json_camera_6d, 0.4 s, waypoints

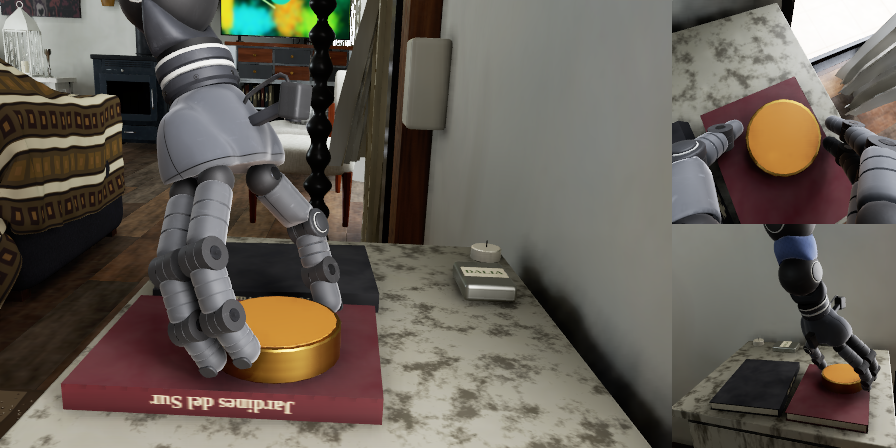R -43 67 455, 33 94 -3, -51 15 -85, 108, tips 0 -66 177, 15 64 178, -15 65 179. Camera 238, 4 -96 -26
{"arm": {"position": [-0.043, 0.067, 0.455], "rotation": [0.798, -0.292, -0.528, -0.506, 0.153, -0.849], "gripper": 0.108, "thumb": [0.000, -0.066, 0.177], "index": [0.015, 0.064, 0.178], "middle": [-0.015, 0.065, 0.179]}}

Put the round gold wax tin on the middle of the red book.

{"arm": {"position": [-0.043, 0.067, 0.455], "rotation": [0.790, -0.303, -0.533, -0.512, 0.150, -0.846], "gripper": 0.081, "thumb": [0.000, -0.054, 0.177], "index": [0.015, 0.047, 0.178], "middle": [-0.015, 0.049, 0.178]}}
